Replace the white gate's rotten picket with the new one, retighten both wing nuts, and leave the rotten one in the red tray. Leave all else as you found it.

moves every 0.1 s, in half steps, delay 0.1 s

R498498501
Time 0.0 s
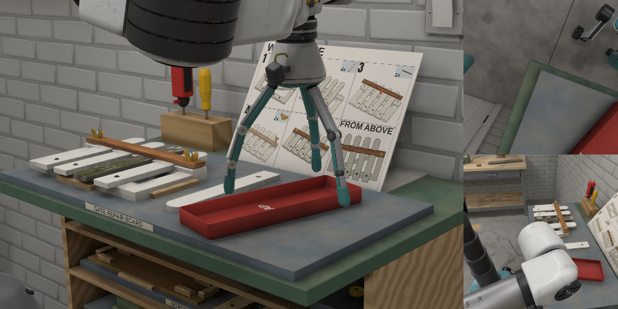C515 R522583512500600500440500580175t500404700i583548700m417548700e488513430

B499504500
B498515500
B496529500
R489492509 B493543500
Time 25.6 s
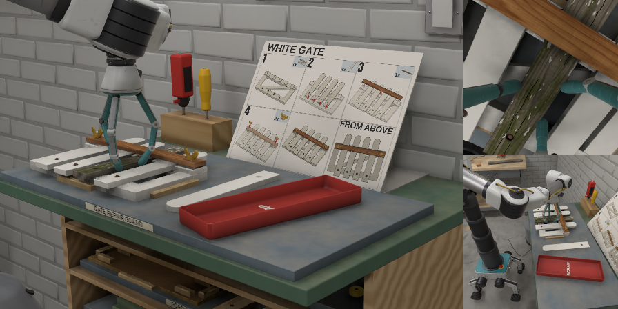C515 R442607637496600496572500431054t500466701i528518700m472518700e456527552

R496492501
R491494495
R488496490
R488496490
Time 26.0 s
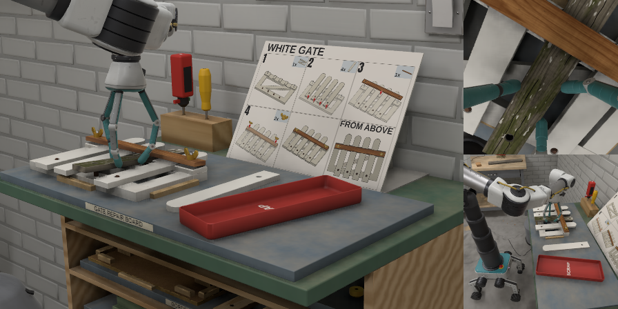C515 R442605637493600494572500430054t500466701i528518700m472518700e456526552

hold
hold
R496498499
hold
hold
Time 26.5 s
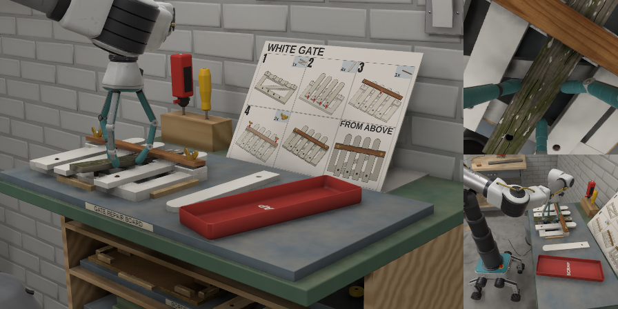C515 R441605636493600494572500430054t500466701i528518700m472518700e456526552

R485496487
R472494475
R457492457
R446490446
R438490437
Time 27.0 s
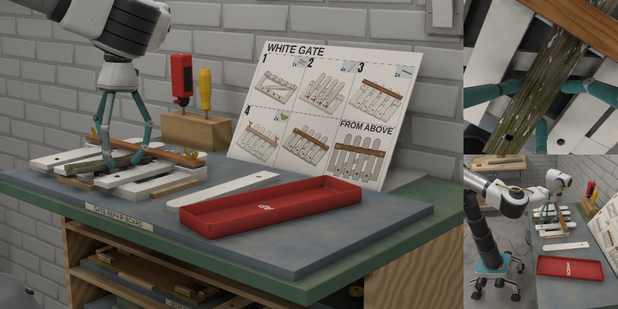C515 R437605632493600494572500430054t500466701i528518700m472518700e457527548

R435492434
R436494436
R440494442498500501500e504518461
R452494452
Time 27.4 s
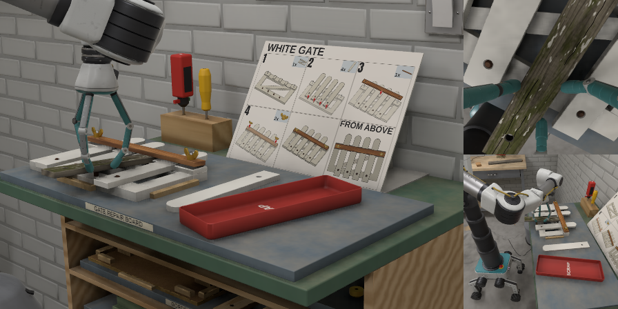C515 R427604621494600494572500430054t500466701i528518700m472518700e459529540

R459494462
R471488472
R481474481500500500500
R495450484503500497500
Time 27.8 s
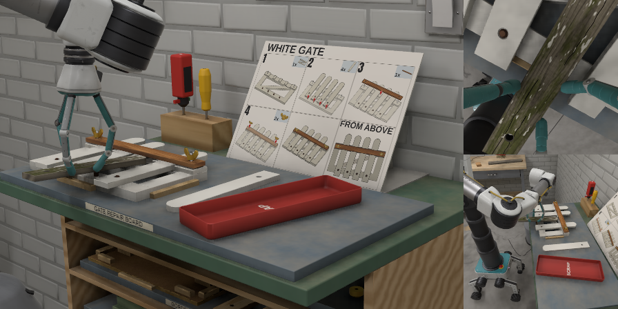C515 R421603615493600493572500431054t500466701i528518699m472517700e459530537

R514430483506502494500
R550436467506504494500
R588454452504508495500
R617476440503510497500
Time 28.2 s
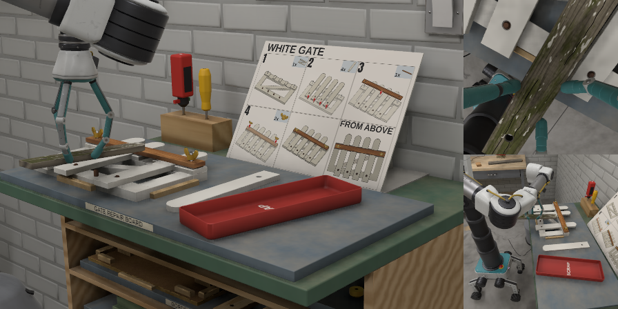C515 R425594612496600496571500430054t500466701i528518699m472517700e463525531

R629488433501512498500
R632494430501512498500
R634496430501512496500
R634496432501512496500
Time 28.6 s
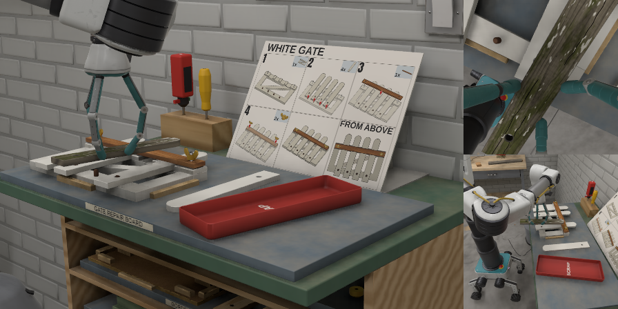C515 R446592602497600497567500425054t500466701i528518699m472517700e466520515

R634496430501512496500
R634496430501512496500
R634496430501512496500
R634498430501512496500
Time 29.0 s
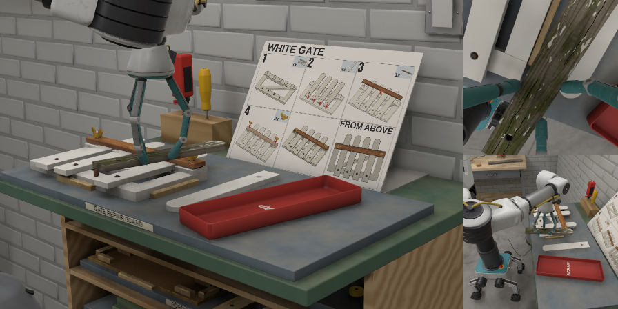C515 R467592591498600498562500421054t500466701i528518699m472517700e466516502

R634498430503512497500
R634500430503512497500
R632504432501510496500
R625518434501510496500
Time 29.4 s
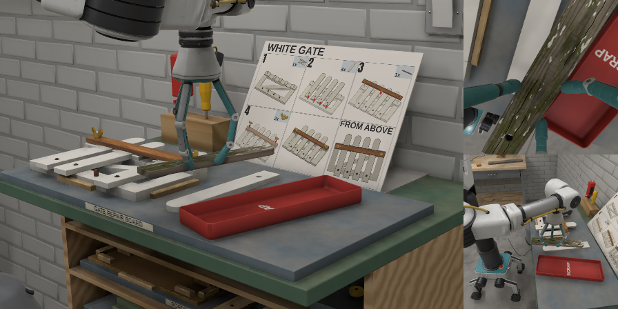C515 R489592580499600500556500417054t500466701i528518699m472517700e465513494

R612532440
R592544451
R571548461501502498500
R542536477
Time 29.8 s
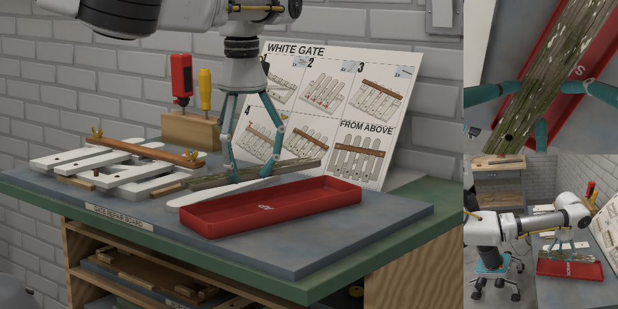C515 R507598571499600500553500415054t500466701i528518699m472517700e465514493

R521520487
hold
hold
hold
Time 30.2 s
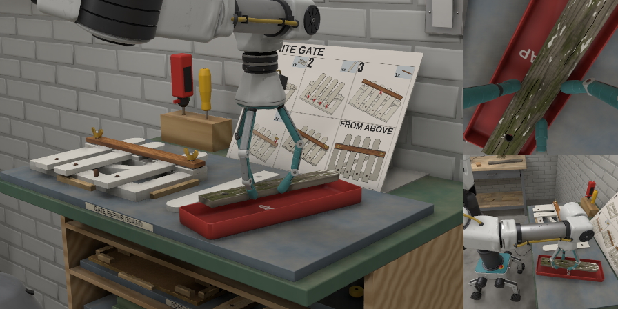C515 R511602568500600500553500415054t500466701i528518699m472517700e465515493

R497516503500502500500
R496534505
R496548505500502500500
R496550505
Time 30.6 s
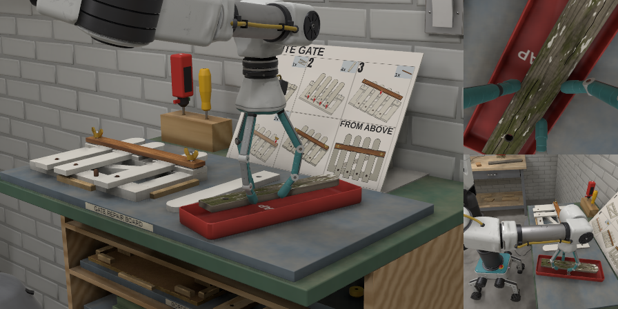C515 R511606569499600500552500415054t500466701i528518699m472517700e464517494

R495540503
R496526501
R498512499
hold
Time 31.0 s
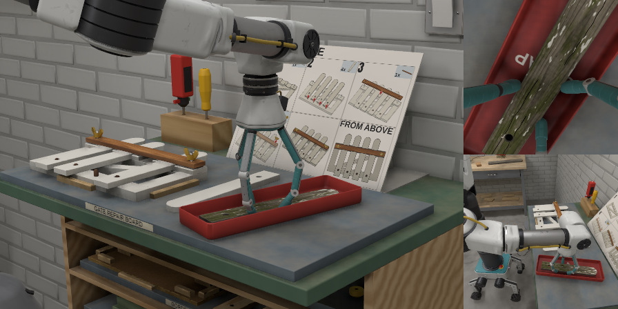C515 R511612569500600500552500415054t500466701i528518699m472517700e464519496

hold
hold
Rt500503499i501499500m500499500
Rt500501500i500500501m500500501
Rt500499500i501500500m499500500
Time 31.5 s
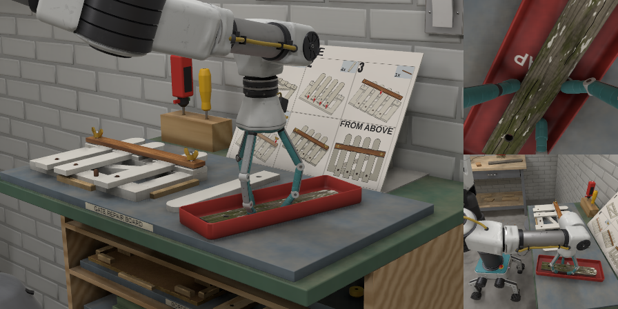C515 R511612569500600500552500415057t500464701i529519700m471519700e464519496

Rt500499500i501500500m499500500
Rt500499500i502500500m498500500
Rt500498500i503501500m497501500
Rt500495499i505501499m495502499
Rt500497499m496501499
Rt500500499i502500500m498500500
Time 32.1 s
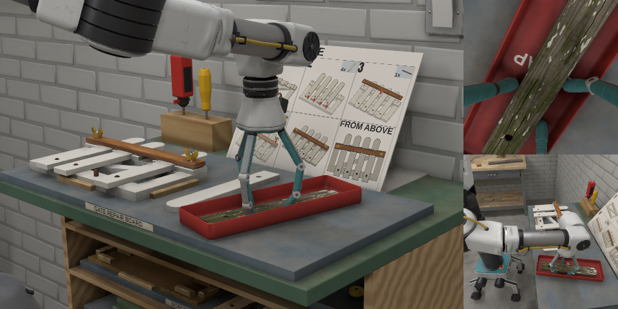C515 R511612569500600500552500415066t500459700i533520699m467520699e464519496

hold
R496480501500502500500
R495452503
R494432513500524500500
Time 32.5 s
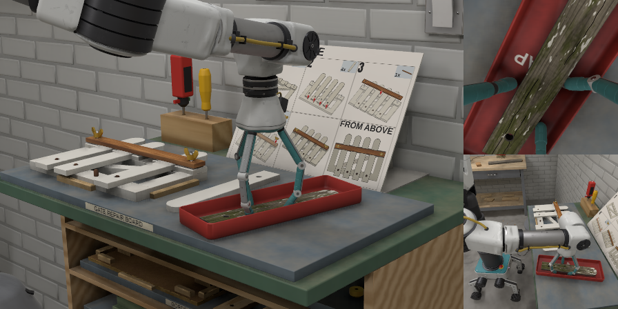C515 R511610569500600500551500414067t500460699i534520700m466520700e464518495

R488428532500562500500
R482442551500598500500
R476462566500622500500
R474478570498634499500
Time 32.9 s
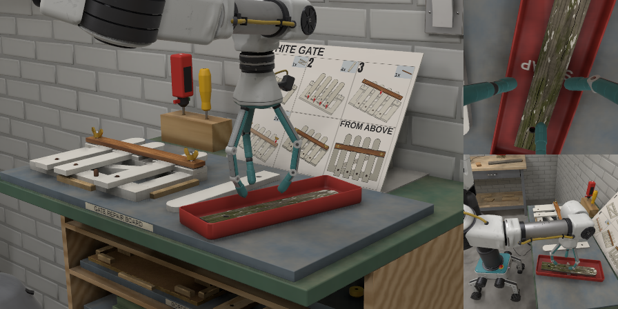C515 R509601575500600501512501401067t500460699i534520700m466520700e465516498

R474490571500640500500
R474494571500642500500
R474498571500642500500
R474498571500640500500
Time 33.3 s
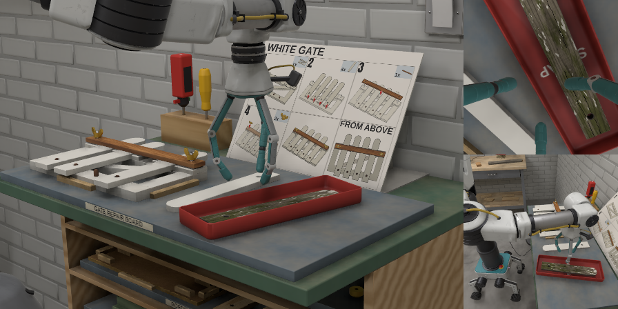C515 R506600586500600501440500420067t500460699i534520700m466520700e466519507

R474500571500640500500
R474498571500642500500
R474500571500642500500
R474500571500642500500
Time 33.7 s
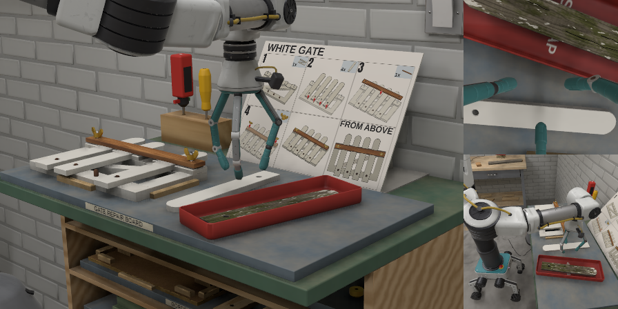C515 R502600598500600501401500483067t500460699i534520700m466520700e465522516

R475502574498640499500
R473508573500630500500
R474518570500614500500
R479520554501584498500
